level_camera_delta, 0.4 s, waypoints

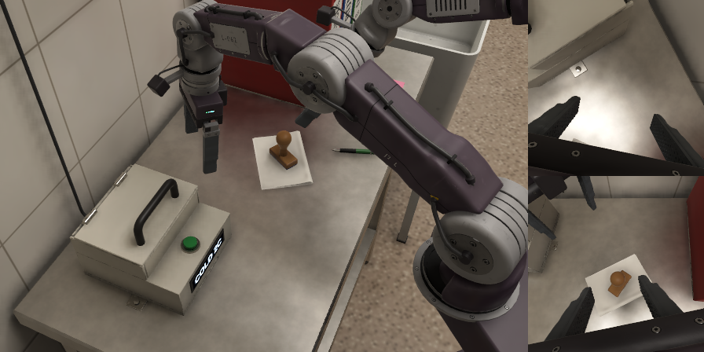R 78 706 817, -51 86 6, 11 0 99, 66. L -121 760 766, -8 100 -3, -37 0 93, 104. Camera 856, 0 74 67, 100 0 0

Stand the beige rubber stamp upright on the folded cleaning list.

done
